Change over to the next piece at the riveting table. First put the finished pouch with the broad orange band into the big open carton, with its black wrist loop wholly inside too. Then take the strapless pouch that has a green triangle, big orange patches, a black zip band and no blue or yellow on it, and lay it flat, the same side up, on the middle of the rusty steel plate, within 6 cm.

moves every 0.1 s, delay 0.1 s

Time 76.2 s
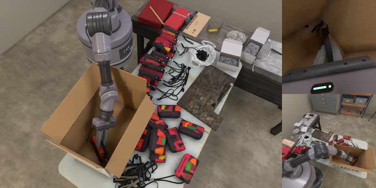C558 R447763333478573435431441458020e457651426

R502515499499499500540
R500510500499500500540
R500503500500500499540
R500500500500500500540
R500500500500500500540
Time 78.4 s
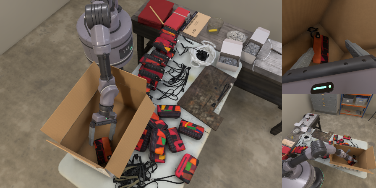C558 R449748336482573434426445461105e457637432

R511447505497505494500
R513448506496506494500
R516448506496506494500
R520450506496506493500
R527456505495507493500
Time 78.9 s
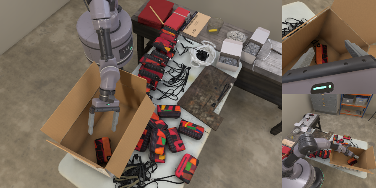C558 R456722338483570430418451471102e458623443

R534463502495508493500
R542475499497508493500
R548489497498508493500
R551503495499507494500
R551512494499507495500
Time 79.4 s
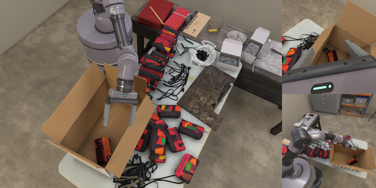C558 R477709338481567429409461487102e467617450

R550520495500507495500
R548525496500506495497
R544529496500506496497
R541533497500506496500
R538538500499506495497
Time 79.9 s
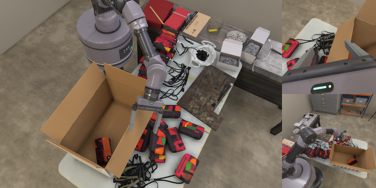C558 R503722336477570432405468499102e484632443

R535540502499506495500
R532542503500506495500
R529544503500506495500
R525542504499506495500
R521537505499505495500
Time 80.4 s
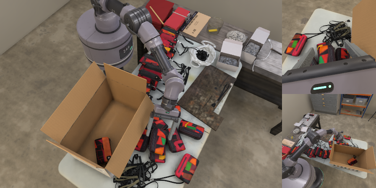C558 R522747337474572435403477513099e498660439

R514527504500503496500
R508516502
R504507500499500499500
hold
R500500500500500500500
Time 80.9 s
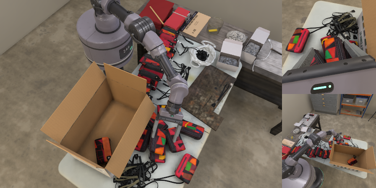C558 R526755339475572435403481516099e501668439

hold
hold
R495510497
R490519495499500501500
R487524494498500501500
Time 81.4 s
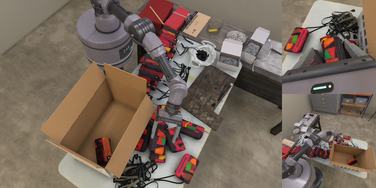C558 R524759338474572435403480517099e500672438

R488524495
R491522497499499500500
R494517499
R496514501
R497512501
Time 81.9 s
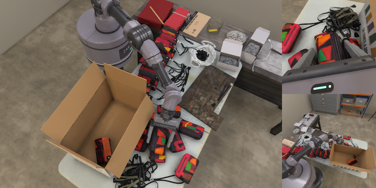C558 R520769336474571434403480516099e499678437

R498508500
hold
hold
R500499500500500500496
hold
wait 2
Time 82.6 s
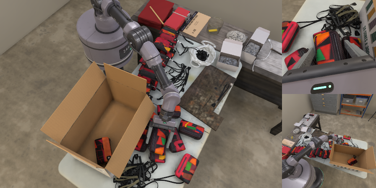C558 R519771336474571434403480516096e499680437

R500500500500500500496
hold
R500500500500500500496
hold
R500500500500500500496
